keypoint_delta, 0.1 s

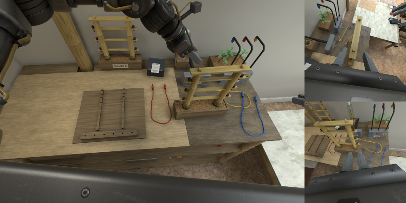R 481 398 264, -32 62 72, 91 0 41, 17. L 156 353 427, 69 72 7, 10 0 -99, 48. Base. Head 5 57. Camera 795, 0 84 54, 100 0 0

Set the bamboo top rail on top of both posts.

done
